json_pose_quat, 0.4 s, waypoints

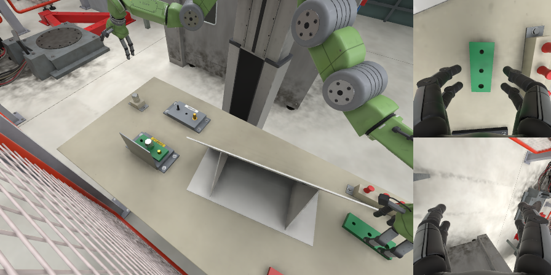R 306 -558 117, 13 -42 -90, 36 -83 44, 126, tips 18 -74 147, 18 74 147, -18 74 147, -18 -74 147. L 207 706 59, -1 0 -100, -100 -7 1, 75, tips 18 45 147, 18 -46 147, -18 -46 147, -18 46 147. Base. Camera 633 427 643, -41 -41 -82, -72 69 1
{"right": {"position": [0.306, -0.558, 0.117], "rotation": [0.224, 0.955, 0.193, 0.023], "gripper": 0.126, "thumb": [0.018, -0.074, 0.147], "index": [0.018, 0.074, 0.147], "middle": [-0.018, 0.074, 0.147], "ring": [-0.018, -0.074, 0.147]}, "left": {"position": [0.207, 0.706, 0.059], "rotation": [0.002, 0.731, -0.683, -0.002], "gripper": 0.075, "thumb": [0.018, 0.045, 0.147], "index": [0.018, -0.046, 0.147], "middle": [-0.018, -0.046, 0.147], "ring": [-0.018, 0.046, 0.147]}, "base": [0.000, 0.000, 0.000]}

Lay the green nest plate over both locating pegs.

{"left": {"position": [0.208, 0.707, 0.041], "rotation": [0.000, 0.732, -0.681, -0.003], "gripper": 0.068, "thumb": [0.018, 0.041, 0.147], "index": [0.018, -0.041, 0.147], "middle": [-0.018, -0.042, 0.147], "ring": [-0.018, 0.042, 0.147]}}
